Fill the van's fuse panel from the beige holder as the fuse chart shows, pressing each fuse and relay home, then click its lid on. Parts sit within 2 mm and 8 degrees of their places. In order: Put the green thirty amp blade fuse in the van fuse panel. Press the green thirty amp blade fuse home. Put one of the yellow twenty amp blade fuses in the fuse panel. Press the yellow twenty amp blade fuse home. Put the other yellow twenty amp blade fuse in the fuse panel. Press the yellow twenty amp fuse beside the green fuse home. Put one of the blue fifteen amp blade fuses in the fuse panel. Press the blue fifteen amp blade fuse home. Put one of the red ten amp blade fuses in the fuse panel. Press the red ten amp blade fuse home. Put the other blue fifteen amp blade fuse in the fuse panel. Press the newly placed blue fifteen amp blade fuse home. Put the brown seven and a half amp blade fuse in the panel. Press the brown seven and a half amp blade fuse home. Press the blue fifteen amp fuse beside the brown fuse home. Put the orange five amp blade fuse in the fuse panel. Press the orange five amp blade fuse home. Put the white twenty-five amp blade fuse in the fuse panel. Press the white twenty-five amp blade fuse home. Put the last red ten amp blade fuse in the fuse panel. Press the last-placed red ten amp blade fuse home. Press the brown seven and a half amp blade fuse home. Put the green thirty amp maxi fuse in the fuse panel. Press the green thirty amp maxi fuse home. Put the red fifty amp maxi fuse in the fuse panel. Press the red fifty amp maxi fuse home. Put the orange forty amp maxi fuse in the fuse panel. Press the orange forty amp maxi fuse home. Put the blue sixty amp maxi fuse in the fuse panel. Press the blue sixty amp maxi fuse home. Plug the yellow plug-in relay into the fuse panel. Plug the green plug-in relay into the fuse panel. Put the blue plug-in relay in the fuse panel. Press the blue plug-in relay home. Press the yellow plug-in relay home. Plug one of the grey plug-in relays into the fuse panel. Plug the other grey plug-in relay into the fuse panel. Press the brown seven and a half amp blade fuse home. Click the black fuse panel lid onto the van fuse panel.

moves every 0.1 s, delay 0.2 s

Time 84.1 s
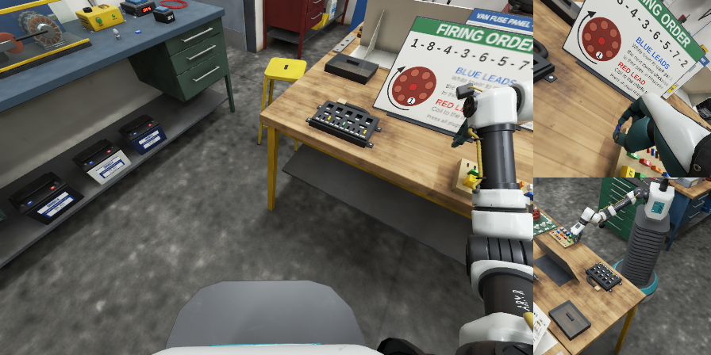C554 R632605362500600501558499582006t515533624i515562625m507545563r490542556l478542551e597595274

R449495524
R449496524
R449497525500499500500
R449499525500499499500
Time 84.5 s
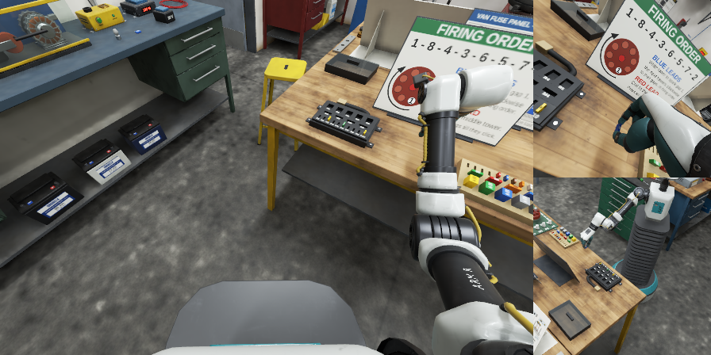C554 R612604372501600502558498582006t515533624i515562625m507545563r490542556l478542551e580600286

R452500524
R454502522
R461504519501500500500
R468508515
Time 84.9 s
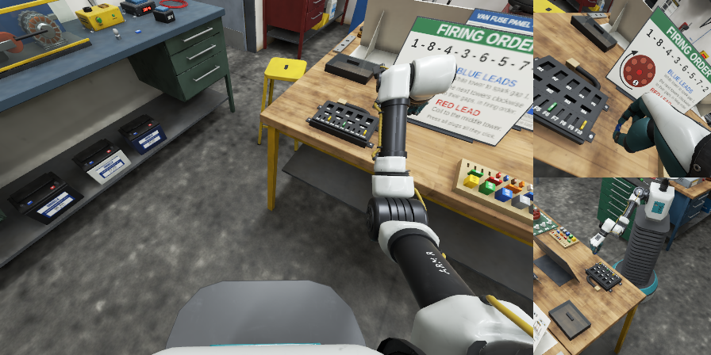C554 R590604383502600502557498582006t515533624i515562625m507545563r490542556l478542551e557599298

R478509510
R487510505
R494508502
hold
